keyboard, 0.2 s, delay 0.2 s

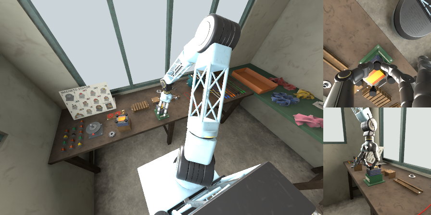R 45 773 682, 1 100 0, -42 0 -91, 18, tips 0 -22 176, 30 112 167, 0 19 177, -30 115 164. Camera 925, 0 76 65, 100 0 0

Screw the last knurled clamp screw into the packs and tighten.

> e15 x15 index 0 -2 1 ring 0 -5 3
